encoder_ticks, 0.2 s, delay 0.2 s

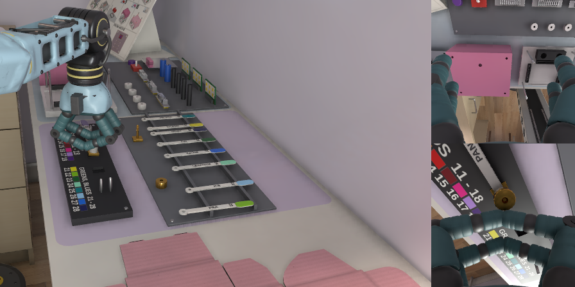R joints 33 66 -52 127 64 -89 83, 357 -248 813, 0 1 -100, 88 -48 0, 0, tips 18 -4 104, 19 5 103, -19 5 107, -19 -4 107. L joints 106 51 -95 94 -80 97 -47, 497 244 1024, 0 0 -100, 0 -100 0, 112, tips 19 66 131, 19 -66 131, -19 -66 131, -19 66 131. Torso joints 664. Base. Camera 244 -1046 1216, 38 82 -43, 92 -38 8
2421,2794,1455,3496,2773,1030,2991,0,18,-4,104,19,5,103,-19,5,107,-19,-4,107,3250,2632,972,3115,1142,3151,1511,112,19,66,131,19,-66,131,-19,-66,131,-19,66,131,664,0,0,2048

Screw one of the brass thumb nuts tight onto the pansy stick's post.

2424,2775,1451,3493,2760,1018,3030,0,18,6,97,19,-9,92,-19,-15,87,-19,16,87,3249,2630,971,3112,1142,3151,1509,112,19,66,131,19,-66,131,-19,-66,131,-19,66,131,664,0,0,2049
